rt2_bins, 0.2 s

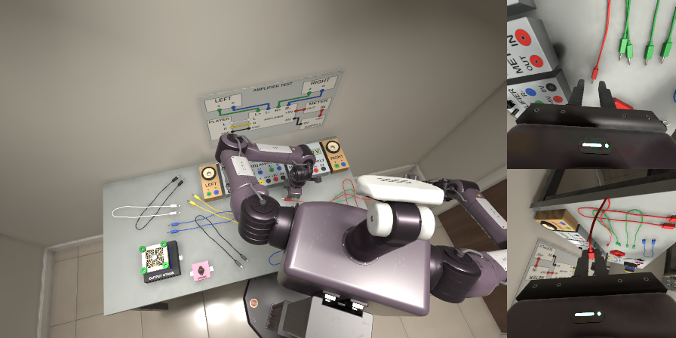R 480 -221 958, 8 80 -59, -93 -15 -33, 11. L 381 158 870, -3 10 -99, -97 -25 0, 27. Base. Camera -132 181 2067, 43 12 -89, 28 -96 0

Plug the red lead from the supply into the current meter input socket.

0 128 128 128 128 128 128 255 127 127 124 134 129 123 192 128 128 128
